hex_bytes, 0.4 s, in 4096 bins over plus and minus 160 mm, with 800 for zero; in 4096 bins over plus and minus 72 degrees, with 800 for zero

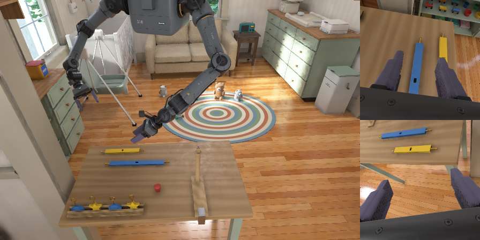R -573 723 1190, 49 60 -64, -87 30 -39, 94. L -245 732 885, -80 60 0, 0 0 100, 52. Base. Camera 937, -2 58 81, 100 3 0

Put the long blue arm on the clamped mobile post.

6C787E8FB8008008000006AC7FF8FC800800800714800800800
